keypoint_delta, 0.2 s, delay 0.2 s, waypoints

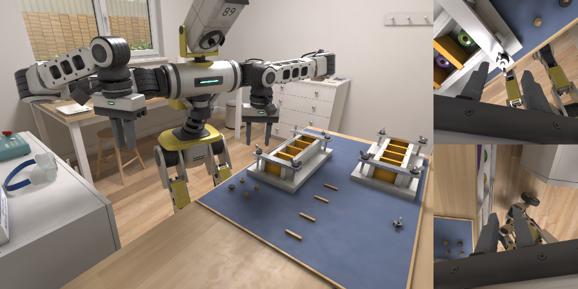R -219 251 537, 0 100 0, -93 0 36, 22. L 136 329 728, 0 100 0, -100 0 6, 49. Base. Camera 452, 0 42 91, 100 -1 0

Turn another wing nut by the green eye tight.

R500500500500500501500500500 L505501494496499501505499500
